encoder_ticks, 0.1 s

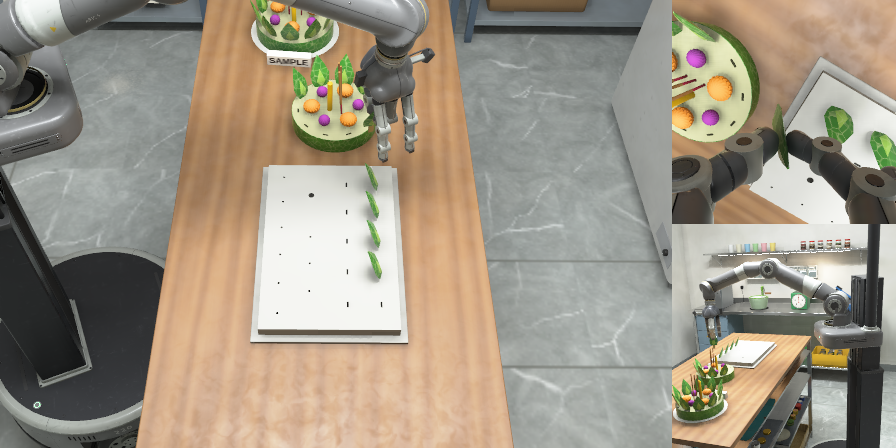R joints 24 56 0 54 -16 90 34, 719 -244 186, -1 19 -98, 3 -98 -19, 3, tips 0 -16 176, 30 95 176, 0 10 178, -30 95 176. Torso joints 869. Base. Camera 183 -1234 1293, 25 55 -80, 92 -40 1
2321,2688,2046,2662,1863,3067,2440,3,0,-16,176,30,95,176,0,10,178,-30,95,176,869,0,0,2048

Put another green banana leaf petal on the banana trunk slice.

2280,2741,2071,2585,1806,3126,2302,0,0,-8,172,30,95,176,0,-1,173,-30,95,176,869,0,0,2048
